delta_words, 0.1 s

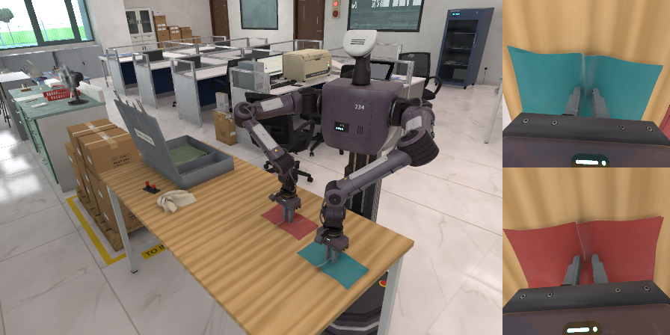R 120 860 1200, 0 100 0, -64 0 77, 19. L 251 860 933, 0 100 0, -64 0 77, 19. Base. Camera 1674, -2 44 90, 100 5 0

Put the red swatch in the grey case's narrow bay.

R down 2 near 1 tipaway 0 close 6 L right 1 down 4 tipaway 0 close 6 B500500500
